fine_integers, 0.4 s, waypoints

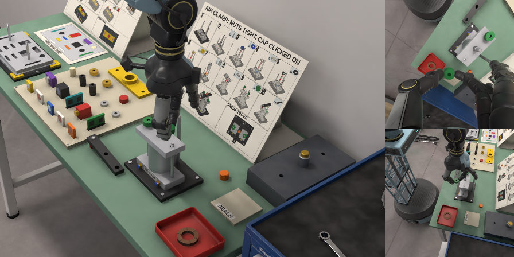R 585 -284 233, 1 0 -100, 79 61 0, 22, tips 0 -25 175, 30 97 175, 0 20 177, -30 102 174. Base. Camera -7 -1116 981, 50 63 -60, 80 -60 4
58491,-28352,23310,13834,28131,13,2166,0,-2454,17511,3034,9725,17531,0,2042,17737,-3034,10182,17350,0,0,0

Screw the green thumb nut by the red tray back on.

62464,-24505,18729,8643,30239,16,732,0,-1401,17136,3034,9542,17593,0,516,17134,-3034,9549,17636,-25,-10,-1
